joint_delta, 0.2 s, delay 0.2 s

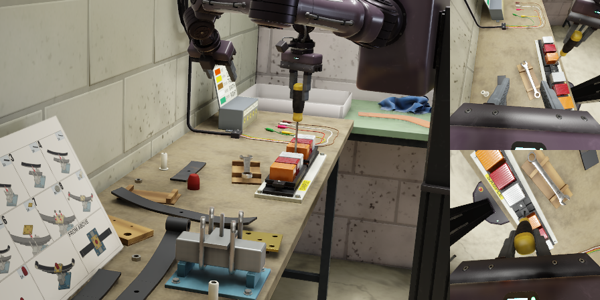R joints 136 14 -123 130 -48 24 -54, 326 -44 233, -1 -2 -100, 96 -27 0, 31. L joints 109 65 -108 107 -51 38 -124, 480 148 298, 0 -71 -71, -100 0 -1, 58. Torso joints 824. Base. Camera -347 1937 609, 40 -88 -25, -91 -42 5

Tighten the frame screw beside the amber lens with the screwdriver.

R447529539499443471974494 L500500500499500500499500 B500500500
